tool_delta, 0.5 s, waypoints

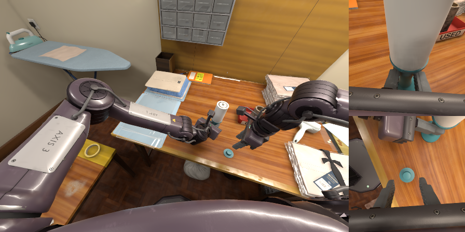R 269 469 245, -17 98 12, 55 -1 84, 46. L 212 523 376, 60 50 62, 72 0 -70, 24. Camera 1372, 0 77 64, 100 0 0

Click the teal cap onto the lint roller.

R479499583500500500500 L500500500500500500498
